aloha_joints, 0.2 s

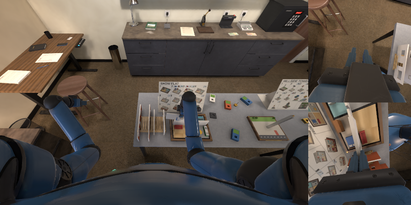R joints -2 10 102 0 -111 -81, 488 -201 209, 1 0 -100, -99 12 -1, 7. L joints 40 17 102 21 -93 -35, 535 500 302, 54 0 -84, -1 -100 0, 24. Torso joints 797. Base. Head 0 56. Camera 101 0 951, 56 0 -83, 0 -100 0
[0.706, 0.305, 1.777, 0.361, -1.623, -0.608, 0.26, -0.036, 0.170, 1.776, -0.003, -1.940, -1.417, 0.08, 0.797, 0.000, 0.000, 0.000, -0.001, 0.977]

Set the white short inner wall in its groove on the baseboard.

[0.706, 0.305, 1.777, 0.361, -1.623, -0.608, 0.26, 0.000, 0.164, 1.788, -0.005, -1.945, -1.292, 0.00, 0.797, 0.000, 0.000, 0.000, 0.000, 0.977]
